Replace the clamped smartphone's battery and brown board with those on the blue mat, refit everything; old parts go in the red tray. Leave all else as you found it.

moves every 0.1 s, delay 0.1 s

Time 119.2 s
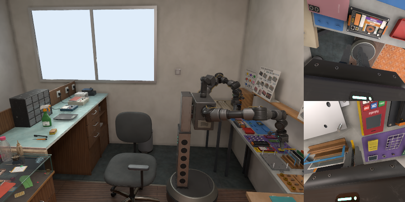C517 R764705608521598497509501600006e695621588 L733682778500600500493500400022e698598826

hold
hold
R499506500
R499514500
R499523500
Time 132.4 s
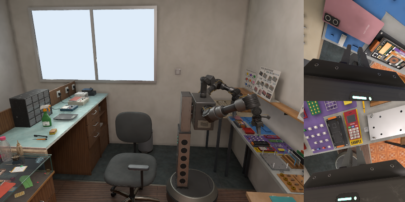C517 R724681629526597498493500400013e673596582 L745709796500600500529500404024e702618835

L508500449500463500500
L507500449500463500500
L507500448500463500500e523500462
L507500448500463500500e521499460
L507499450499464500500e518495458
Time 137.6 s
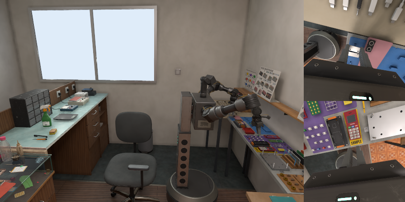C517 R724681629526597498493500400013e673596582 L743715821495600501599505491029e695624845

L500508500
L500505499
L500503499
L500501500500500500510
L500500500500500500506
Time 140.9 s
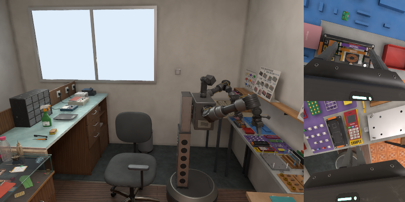C517 R724681629526597498493500400013e673596582 L752709761550587496492500400093e714617816

hold
L500502500
L500505500500499500500
L500506500
L500506500500499500500
hold
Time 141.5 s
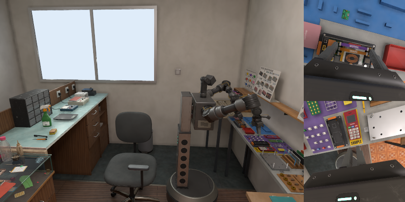C517 R725681629526597498493500400013e673596582 L752711761550587496493500400093e715619816

hold
hold
L500500500500500500492
hold
hold
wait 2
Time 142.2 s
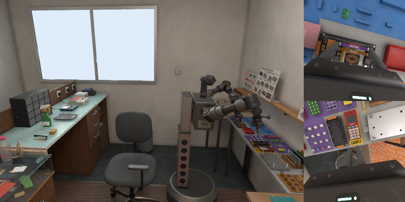C517 R724681629526597498493500400013e673596582 L752712761550587497493500400090e715619815

L500500500500500500494
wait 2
L500498500
L500497500
L500496500
L500496500
L500495500
L500494500
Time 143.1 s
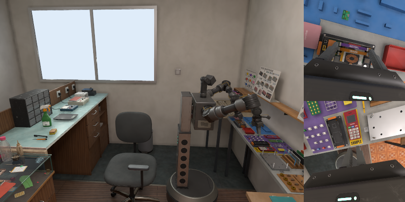C517 R725681629526597498493500400013e673596582 L752710761550587496493500400090e715618815

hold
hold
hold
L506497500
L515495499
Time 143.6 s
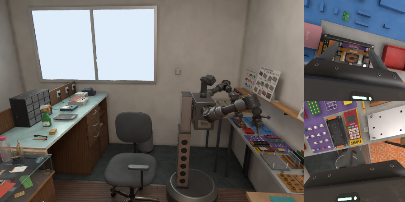C517 R724681629526597498493500400013e673596582 L753709761550587497493500400090e714617816

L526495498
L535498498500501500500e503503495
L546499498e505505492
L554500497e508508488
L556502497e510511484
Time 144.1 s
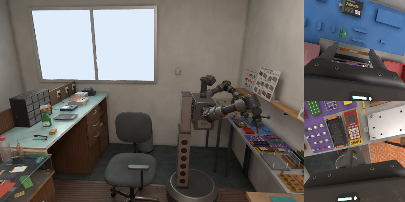C517 R724681629526597498493500400013e673596582 L770707760549587496492500400090e715618814

L553506497500501499500e512513479
L540514498
L526520498
L512520499
L504515500
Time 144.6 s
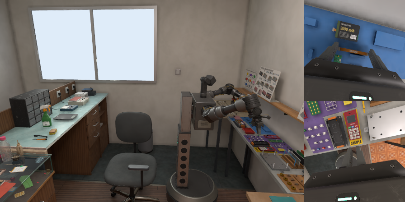C517 R725681629526597498493500400013e673596582 L791715759550587496491500400090e721627804

L500510500
L500506500
hold
L500501500500500500510
L499500500500500500506
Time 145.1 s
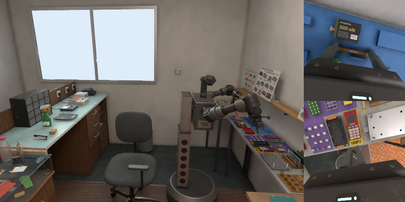C517 R725681629526597498493500400013e673596582 L792718759550587496491500400090e722629804

L499500500
hold
L500500500
hold
hold
hold
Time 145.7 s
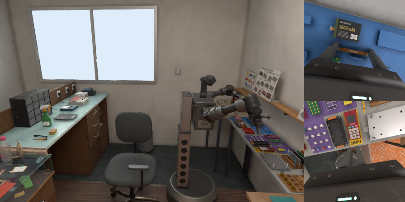C517 R725681629526597498493500400013e673596582 L792718759550587496491500400096e722630804

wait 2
L500494500
L500488500
L498482500
L494479500500500499500
L483480501499500497500
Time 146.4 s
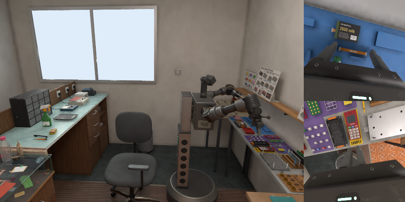C517 R725681629526597498493500400013e673596582 L791714759550587496491500400096e721627805

L470485502499500494500
L458491503499500492500e488489523
L452496503499500490497e489492521
L451499503499500490500e492496515
L455500503499500491500e495498509
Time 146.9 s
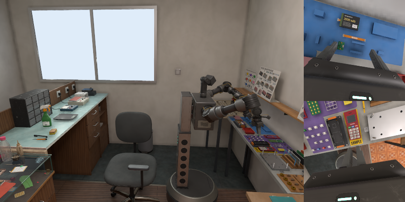C517 R724681629526597498493500400013e673596582 L775707759560580495491500400095e716621814

L462502502500500493500
L469504502500500494500
L479504501500500496500
L487505501500500498500
L494504500
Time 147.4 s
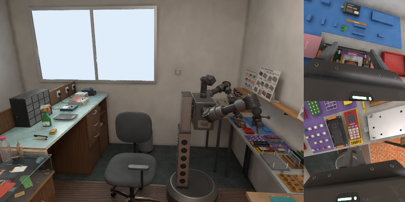C517 R724681629526597498493500400013e673596582 L756708760570571494491500400093e716621815

hold
L500500500500500500500
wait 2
L500503500500499500500
L500505500500498500500
L500506500500498500500
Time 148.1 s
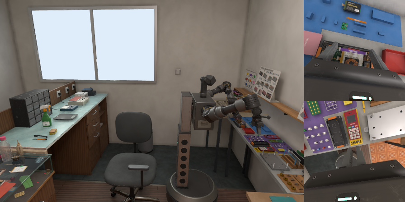C517 R724681629526597498493500400013e673596582 L755709760570571494492500400093e717622813

L500505500
L499504500
hold
hold
L500500500500500500492
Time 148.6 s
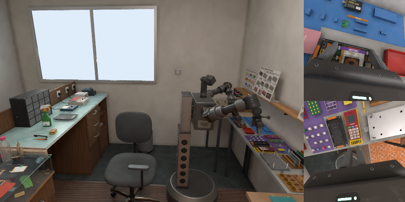C517 R724681629526597498493500400013e673596582 L755711760570571495493500400093e717623812

hold
hold
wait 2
L500499500500500500494
hold
hold
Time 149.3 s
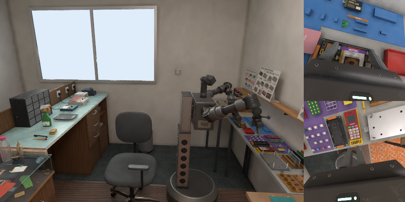C517 R724681629526597498493500400013e673596582 L755711760570571495493500400090e717623812

hold
L500499500
L500497500
L500496500
L500496500
L500495500
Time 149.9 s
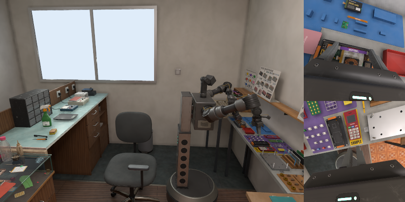C517 R724681629526597498493500400013e673596582 L755710760570571495493500400090e717622813

L500494500
hold
hold
hold
L502498495
L506496489
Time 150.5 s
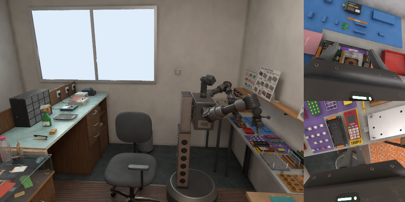C517 R724681629526597498493500400013e673596582 L755708760570571495493500400090e717620812

L511495481
L516497473500501500500e508495474
L520499464
L523500459500501500500
L523505459500501500500
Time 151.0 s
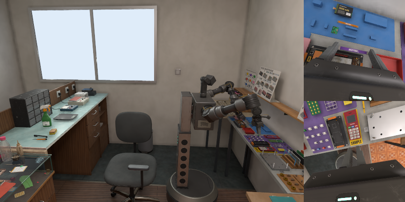C517 R724681629526597498493500400013e673596582 L762707749570571495492500400090e720619802

L521509463
L514516474
L509519485
L504517494
L501512499
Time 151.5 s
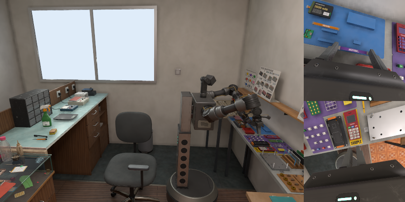C517 R725681629526597498493500400013e673596582 L771714733570571494492500400090e725627787

L499508500
L499505500
L500503500
L500501500500501500510
L500500501500501500506
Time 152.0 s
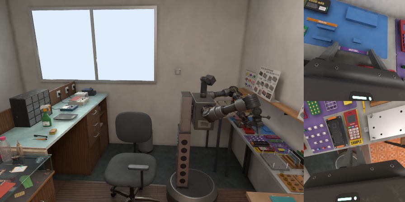C517 R725681629526597498493500400013e673596582 L771717733570571494492500400090e726629787

hold
hold
hold
hold
hold
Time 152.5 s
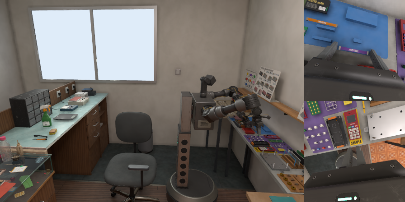C517 R725681629526597498493500400013e673596582 L771717733570571493491500400096e726629787

hold
L500494500
L499488500
L498481501e496482501
L494479505500500501500
L485481515500500504500
L475487526501499507500
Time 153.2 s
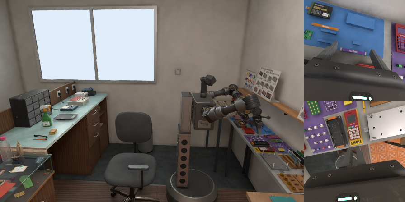C517 R725681629526597498493500400013e673596582 L770710734570571493491500400096e724623788

L467493534501499509500
L462498537501500510460
L462501538501500510460
L464502537502500509460e486490533
L469503531501500508460
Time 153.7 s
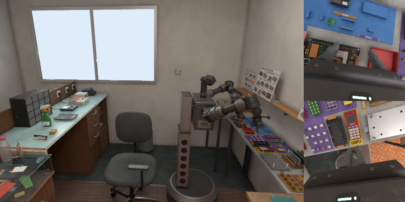C517 R724681629526597498493500400013e673596582 L752707752558582495491499400072e717615808

L475504524501500507460
L483505517501500505463
L489505510501500504500
L495504505
hold
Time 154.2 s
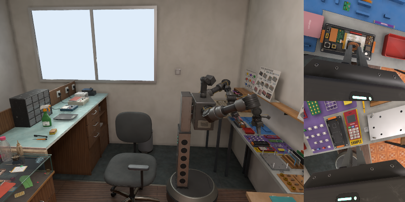C517 R724681629526597498493500400013e673596582 L742709761550587496491500400013e713615816

hold
hold
L499504500
L499508500
L500508500
L501505500
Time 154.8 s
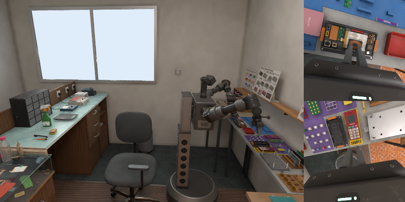C517 R724681629526597498493500400013e673596582 L741711762549587496491500400013e714617815

L500503500
hold
hold
hold
L500501500500500500493
hold
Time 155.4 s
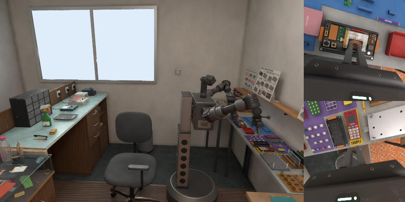C517 R724681629526597498493500400013e673596582 L742712762550587496491500400013e714618815

hold
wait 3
L500500500
L500498500
L500497500
L500496500
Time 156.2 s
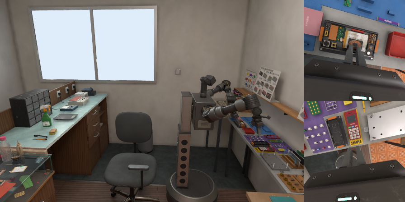C517 R725681629526597498493500400013e673596582 L742711762550587496491500400010e714617815

L500496500
L500496500
L500496500
L500495500
L500496501
